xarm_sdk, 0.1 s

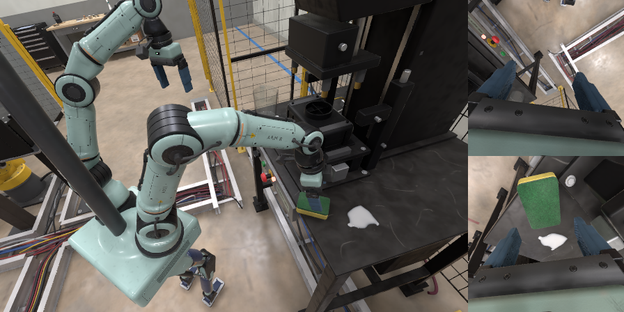R 266 -548 72, 10 -25 -96, 99 15 6, 88. L 292 -56 342, 0 0 -100, 0 100 0, 94. Camera -156 -587 628, 57 45 -69, 50 -85 -14
right.set_servo_cartesian([266.1, -547.6, 72.2, 176.4, 15.0, 97.8])
right.set_gripper_position(796)
left.set_servo_cartesian([291.9, -56.4, 341.9, -179.9, 0.0, -180.0])
left.set_gripper_position(850)

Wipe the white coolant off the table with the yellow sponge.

right.set_servo_cartesian([267.0, -548.0, 71.7, 176.5, 15.2, 97.8])
left.set_servo_cartesian([291.9, -56.5, 341.9, -179.9, 0.0, -180.0])
